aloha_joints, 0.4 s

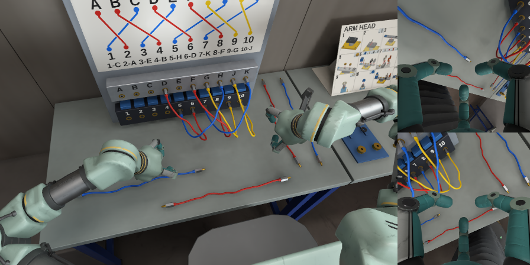R joints 106 41 -80 139 129 -131 -65, 435 -177 1101, 55 -9 -83, -75 -48 -45, 42, tips 0 -29 132, 25 15 133, -25 14 132. L joints 81 59 -71 133 107 -87 -96, 439 172 1007, 33 -39 -86, 89 -18 42, 42, tips 0 29 133, 25 -15 132, -25 -14 133. Torso joints 353. Base. Camera 74 168 1698, 55 -16 -82, -23 -97 3
[1.422, 1.030, -1.245, 2.318, 1.872, -1.523, -1.679, 0.30, 0.000, 0.029, 0.133, 0.025, -0.015, 0.132, -0.025, -0.014, 0.133, 1.856, 0.717, -1.389, 2.425, 2.243, -2.285, -1.142, 0.29, 0.000, -0.029, 0.132, 0.025, 0.015, 0.133, -0.025, 0.014, 0.132, 0.353, 0.000, 0.000, 0.000]

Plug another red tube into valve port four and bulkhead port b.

[1.516, 1.023, -1.251, 2.160, 2.297, -1.613, -1.884, 0.30, 0.000, 0.029, 0.133, 0.026, -0.015, 0.132, -0.026, -0.015, 0.132, 1.621, 0.787, -1.542, 2.420, 2.211, -2.156, -0.906, 0.29, 0.000, -0.029, 0.132, 0.025, 0.015, 0.133, -0.026, 0.014, 0.132, 0.354, 0.000, 0.000, 0.000]
